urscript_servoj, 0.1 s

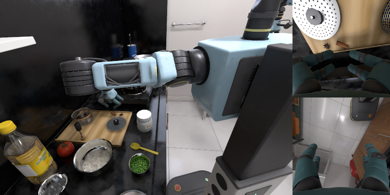R joints 24 126 -10 116 -53 91 105, 331 -402 337, 0 0 -100, 0 100 0, 112, tips 19 -66 131, 19 66 131, -19 66 131, -19 -66 131. L joints 49 96 -69 105 -90 64 69, 385 481 67, 11 -4 -99, 50 87 2, 30, tips 19 23 109, 19 -23 109, -19 -23 109, -19 23 109. Torso joints 733. Base. Camera -300 404 535, 83 -16 -54, -22 -97 -5
servoj([0.4188, 2.1990, -0.1686, 2.0231, -0.9217, 1.5866, 1.8388]) # right
rq_move(0) # right
set_thumb([0.019, -0.066, 0.131]) # right
set_index([0.019, 0.066, 0.131]) # right
set_middle([-0.019, 0.066, 0.131]) # right
set_ring([-0.019, -0.066, 0.131]) # right
servoj([0.8555, 1.6785, -1.2023, 1.8343, -1.5681, 1.1089, 1.2117]) # left
rq_move(187) # left
set_thumb([0.019, 0.023, 0.109]) # left
set_index([0.019, -0.023, 0.109]) # left
set_middle([-0.019, -0.023, 0.109]) # left
set_ring([-0.019, 0.023, 0.109]) # left
set_torso([0.733])
set_base([0.000, 0.000, 0.0000])

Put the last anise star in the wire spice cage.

servoj([0.4164, 2.1984, -0.1667, 2.0221, -0.9216, 1.5860, 1.8392]) # right
servoj([0.8134, 1.6494, -1.2292, 1.9387, -1.6565, 1.0305, 1.4783]) # left
rq_move(186) # left
set_middle([-0.019, -0.023, 0.108]) # left
set_base([0.000, 0.000, -0.0001])
